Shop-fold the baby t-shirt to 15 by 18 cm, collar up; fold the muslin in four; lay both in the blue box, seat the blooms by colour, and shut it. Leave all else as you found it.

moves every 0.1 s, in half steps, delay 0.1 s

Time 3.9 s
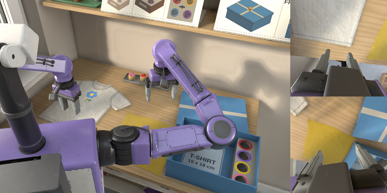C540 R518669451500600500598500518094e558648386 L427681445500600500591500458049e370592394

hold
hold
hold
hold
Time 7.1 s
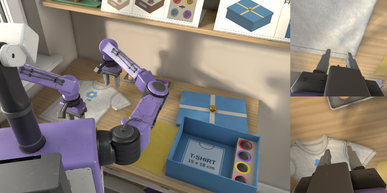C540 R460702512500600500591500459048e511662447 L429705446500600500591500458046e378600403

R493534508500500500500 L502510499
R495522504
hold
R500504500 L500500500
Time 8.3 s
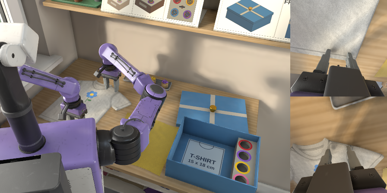C540 R459706513500600500591500459045e510664447 L429707446500600500591500458046e378600404

R500512500 L500512500
R500514500 L500512500
R500512500 L500512500
R500510500 L500508500500500500497
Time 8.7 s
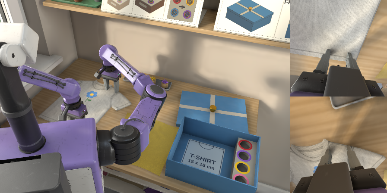C540 R459708513500600500591500459045e510665447 L429708446500600500591500458046e379601404

L500506500
hold
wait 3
R500504500500500500495 L499506498500500500497
hold
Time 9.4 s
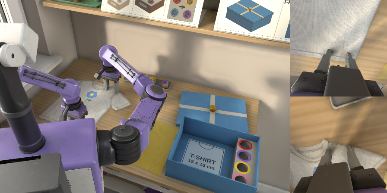C540 R459709513500600500591500459045e510665447 L429709446500600500591500458043e379601404

hold
hold
R500504500500500500495 L500506500498500501495
hold
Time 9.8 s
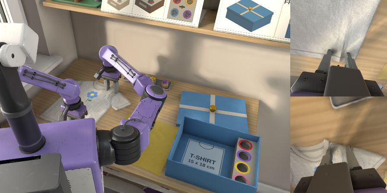C540 R459709513500600501591500459035e510665447 L429709446500600501591500458036e379601404

R500504500500500500495 L500506500498500501495
hold
hold
R500504500499500498496 L499506498500500500495
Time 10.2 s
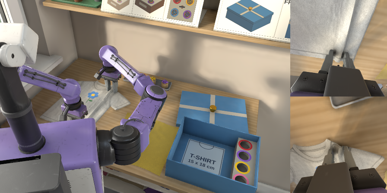C540 R459709513500600501591500459030e510665447 L429709446500600500591500458031e379601405

hold
R500504500499500498495 L497506500500500500496
hold
hold
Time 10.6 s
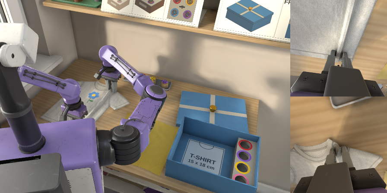C540 R459709513500600500591500459022e510665447 L429709446500600500591500458022e379601404

R500504500498502501496 L500506500500500500495
hold
hold
R501504502500500500500
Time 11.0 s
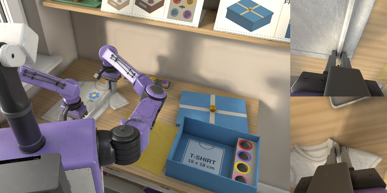C540 R459709513500600500591500459018e510665447 L429709446500600500591500459017e379601404

hold
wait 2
R500504500500500500495 L500506500500500500495
hold
hold
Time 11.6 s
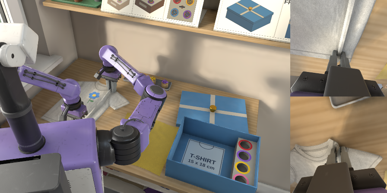C540 R459709513500600500591500459013e510665447 L429709446500600500591500459013e379601404

hold
R501504502500500500496 L497506500498500501496
hold
hold
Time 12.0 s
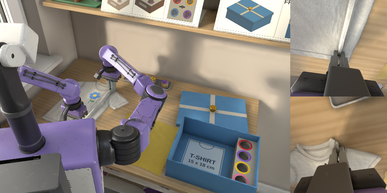C540 R459709513500600500591501459008e510665447 L429709446500600500591500459008e379601404

hold
R500504500499500498495 L500506500500500500495
hold
hold
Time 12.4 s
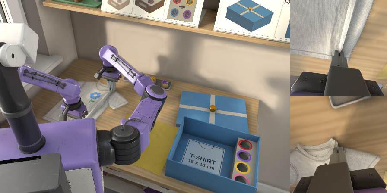C540 R459709513500600500591500459004e510665447 L429709446500600500591500459004e379601404

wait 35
R500502503 L497504500
R500500503 L497500500
R498494501 L497496500
R497488503502500499500 L496490501
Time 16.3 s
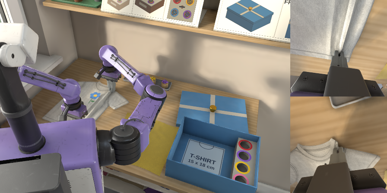C540 R459709513500600500591500459004e510665447 L429709446500600500591500459004e379601404

R496482501 L496484501
R494478502504500499500 L494478502
R493476503506500498500 L493476503
R491474505507500497500e496496501 L491474505
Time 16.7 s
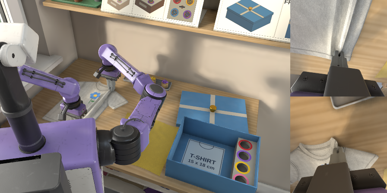C540 R459707513500600501591500459004e509664447 L429707447500600500591500459004e378600404

R486472509512500496500 L487470506
R482468509515500493500 L481468508
R476464512519500492500 L476464509
R472460513522500490500 L473462511
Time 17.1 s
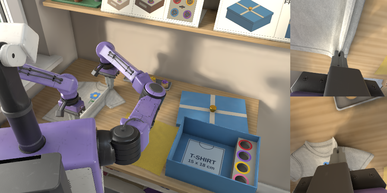C540 R457702515503600507591500459004e508662448 L426702448500600500591500459004e375598402

R470458514522500490500 L470460514
R469458515522500490500 L469458515
R470460517521500491500 L467460514
R469460515521500491500e474488509 L469460512
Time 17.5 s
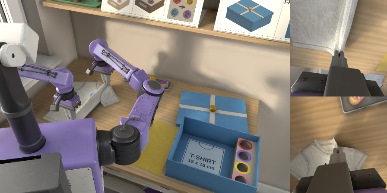C540 R453697516508598516591500459004e507660449 L423697449500600500591500458004e372596400

R470460514518500493500 L469462512
R472460513515500493500 L470462514
R470458514513500494500 L470460514
R470458517513500494500 L467458514
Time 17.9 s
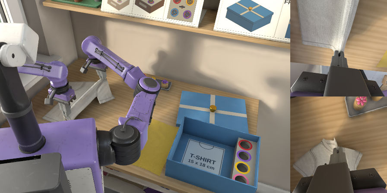C540 R448690519512596526591500459004e502657450 L418690452500600500591500458004e366594398

R467456516513500494500 L467456514
R467456516513500494500 L464456513
R466456515513500494500 L466456515e468496490
R469458515512500496500 L466458515
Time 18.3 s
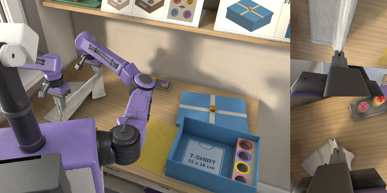C540 R444685521514594532591500459004e498654451 L413685454500600500591500459004e363593396

R469460515512500496500e458486506 L467460514
R471462515509500495500 L470464514
R474468513507500497500 L475468510
R478470510507500497500 L478472508
